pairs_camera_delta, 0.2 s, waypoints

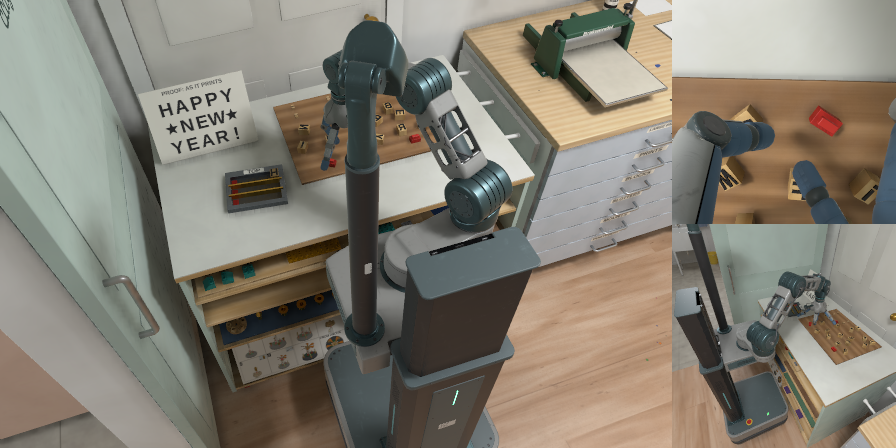R 23 -237 1625, 4 62 79, -90 -33 30, 30, tips 0 -24 157, 123 0 139, 0 25 158, -124 0 138. Base. Camera 1206, -5 -62 -78

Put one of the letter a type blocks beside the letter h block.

position x=+35 y=-3 z=+13 rotation rx=+0.0 ry=+3.6 rz=+4.4 grip=-1 thumb thumb_x=+0 thumb_y=+1 thumb_z=+0 index index_x=-1 index_y=+0 index_z=+0 middle middle_x=+0 middle_y=+0 middle_z=+0 ring ring_x=+0 ring_y=+0 ring_z=+0 | base forward=+0 left=+0 turn_left=+0.0
